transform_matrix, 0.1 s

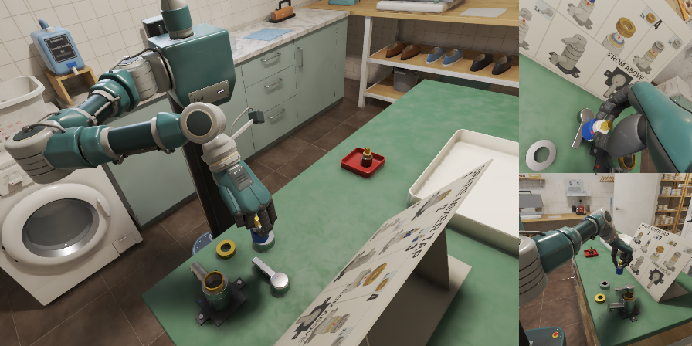R 576 -116 152, -5 0 -100, 99 9 -5, 16, tips 15 31 124, 24 61 125, 6 62 126, -10 43 56, -22 42 51. Camera 955 -288 602, -70 36 -62, 54 84 -12
matrix: -0.093 0.994 -0.052 0.576 0.996 0.093 0.003 -0.116 0.008 -0.051 -0.999 0.152; gripper: 0.016; thumb: 0.015 0.031 0.124; index: 0.024 0.061 0.125; middle: 0.006 0.062 0.126; ring: -0.010 0.043 0.056; little: -0.022 0.042 0.051

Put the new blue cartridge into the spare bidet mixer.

matrix: -0.041 0.995 -0.087 0.583 0.999 0.040 -0.004 -0.166 -0.001 -0.087 -0.996 0.163; gripper: 0.001; thumb: 0.017 0.050 0.118; index: 0.023 0.053 0.122; middle: 0.006 0.052 0.122; little: -0.021 0.042 0.051
